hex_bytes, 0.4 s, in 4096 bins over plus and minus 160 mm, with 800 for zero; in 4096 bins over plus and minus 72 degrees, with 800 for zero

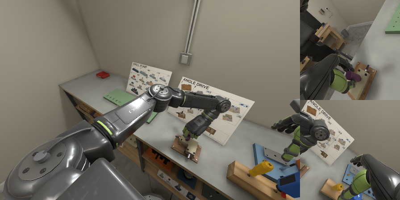R 407 296 157, 0 100 0, 58 0 81, 96, tips 15 -12 123, 21 106 124, 4 106 125, -13 107 122, -28 104 102. L 215 502 302, 0 100 -2, 91 1 42, 20, tips 15 -27 124, 24 -62 125, 6 -62 125, -10 -42 56, -22 -41 51. Base. Head 36 40. Camera 610, 0 64 77, 100 0 0

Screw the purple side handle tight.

8008008008008008000008008008008008008008008008008008008008008008007FA8068017FE807803C1F7FA89B81C8107898198037918217FF808800800800800800800800800800
